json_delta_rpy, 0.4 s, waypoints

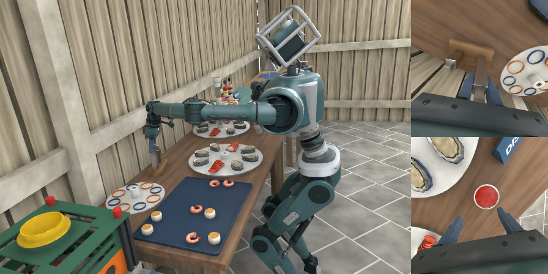R 276 -377 869, 1 2 -100, -70 -71 -2, 78. L 656 200 911, 21 5 -98, -28 96 -1, 26. Base. Camera -142 1332 1446, 39 -85 -35, -92 -38 -10

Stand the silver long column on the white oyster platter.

{"right": {"position": {"x": 0.3, "y": 0.4, "z": 0.7}, "rotation": {"roll": 0.0, "pitch": -0.1, "yaw": 0.3}}, "left": {"position": {"x": -4.6, "y": -3.7, "z": 19.8}, "rotation": {"roll": 0.2, "pitch": 0.3, "yaw": 0.0}, "grip": 0.00}, "base": {"forward": -0.3, "left": -0.2, "turn_left": 0.0}}
